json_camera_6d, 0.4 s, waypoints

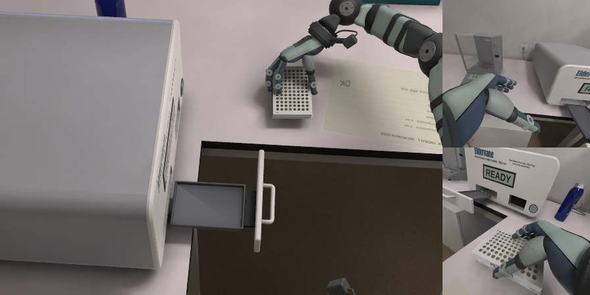R 153 -126 1584, -7 94 32, -100 -5 -8, 72, tips 13 -8 104, 18 67 106, 3 85 105, -11 85 102. L 47 249 1105, -31 -25 92, 93 -29 23, 81, tips 13 10 103, 18 -89 104, 3 -89 105, -11 -90 102. Camera 1284, 0 -57 -82
{"right": {"position": [0.153, -0.126, 1.584], "rotation": [0.063, 0.328, -0.942, -0.995, -0.050, -0.084], "gripper": 0.072, "thumb": [0.013, -0.008, 0.104], "index": [0.018, 0.067, 0.106], "middle": [0.003, 0.085, 0.105], "ring": [-0.011, 0.085, 0.102]}, "left": {"position": [0.047, 0.249, 1.105], "rotation": [-0.208, -0.922, -0.326, 0.928, -0.292, 0.233], "gripper": 0.081, "thumb": [0.013, 0.010, 0.103], "index": [0.018, -0.089, 0.104], "middle": [0.003, -0.089, 0.105], "ring": [-0.011, -0.090, 0.102]}}

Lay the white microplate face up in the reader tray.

{"right": {"position": [0.140, -0.126, 1.575], "rotation": [0.008, 0.321, -0.947, -0.993, -0.108, -0.046], "gripper": 0.057, "thumb": [0.011, 0.011, 0.107], "index": [0.018, 0.068, 0.106], "middle": [0.004, 0.072, 0.105], "ring": [-0.011, 0.080, 0.102]}, "left": {"position": [0.047, 0.249, 1.105], "rotation": [-0.208, -0.922, -0.327, 0.928, -0.292, 0.233], "gripper": 0.081, "thumb": [0.013, 0.010, 0.103], "index": [0.018, -0.089, 0.104], "middle": [0.003, -0.089, 0.105], "ring": [-0.011, -0.090, 0.102]}}
